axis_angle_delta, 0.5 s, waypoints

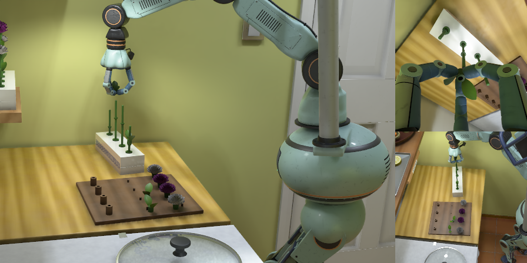R 602 120 210, 0 0 -100, -83 56 0, 8, tips 0 -14 131, 10 6 132, -9 5 132. Base. Camera -255 1771 661, 31 -90 -29, -94 -34 6

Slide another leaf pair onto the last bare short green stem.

position: 3.7 -3.9 -4.3; rotation: -0.11 -0.01 -0.99 3.8; gripper: 0.0; thumb: 0.0 0.5 -0.3; index: -0.7 -0.4 -0.5; middle: 0.7 -0.4 -0.5
base: 0.0 0.0 0.0
